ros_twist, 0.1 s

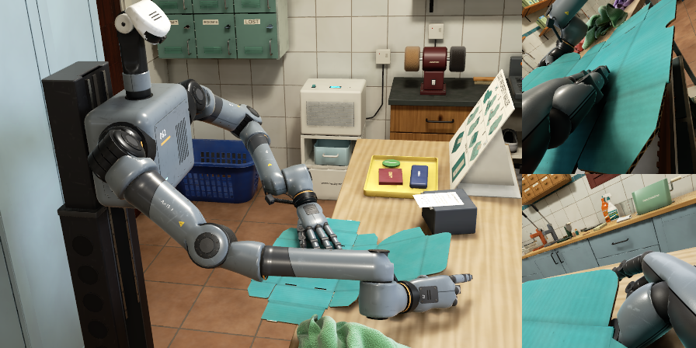R 783 -151 867, 12 87 -48, 98 -5 17, 71, tips 17 -13 122, 29 105 124, 6 44 75, -13 40 67. L 463 50 796, 17 -25 -95, -48 83 -30, 31, tips 58 -103 74, 34 -146 93, 6 -156 97, -22 -147 94. Base. Camera 747 -1455 1688, -24 89 -39, 97 24 -5

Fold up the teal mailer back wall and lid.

right_twist: {linear: {x: 0.000, y: 0.000, z: 0.000}, angular: {x: 0.00, y: 0.00, z: 0.00}}
right_gripper: {position: 0.071}
right_thumb: {thumb_x: 0.000, thumb_y: 0.000, thumb_z: 0.000}
right_index: {index_x: 0.000, index_y: 0.000, index_z: 0.000}
right_middle: {middle_x: 0.000, middle_y: 0.000, middle_z: 0.000}
right_ring: {ring_x: 0.000, ring_y: 0.000, ring_z: 0.000}
left_twist: {linear: {x: 0.000, y: 0.000, z: -0.014}, angular: {x: 0.00, y: 0.00, z: 0.00}}
left_gripper: {position: 0.017}
left_thumb: {thumb_x: 0.000, thumb_y: 0.000, thumb_z: 0.000}
left_index: {index_x: 0.000, index_y: 0.000, index_z: 0.000}
left_middle: {middle_x: 0.000, middle_y: 0.000, middle_z: 0.000}
left_ring: {ring_x: 0.000, ring_y: 0.000, ring_z: 0.000}
cmd_vel: {linear: {x: 0.000, y: 0.000}, angular: {z: 0.00}}
